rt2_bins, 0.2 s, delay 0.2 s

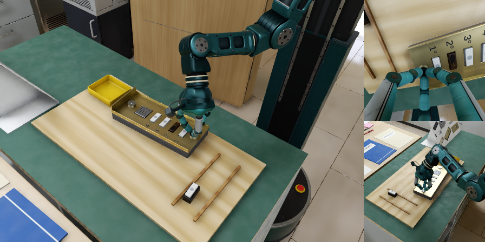R 487 -113 926, -1 -1 -100, -67 -74 1, 8, tips 0 -13 153, 11 6 153, -11 6 153. Base. Camera 1027 234 1591, -58 -42 -70, -62 78 4

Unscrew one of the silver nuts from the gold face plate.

0 128 128 117 128 127 90 244 128 128 128 127 127 128 128 128 128 128 128 128
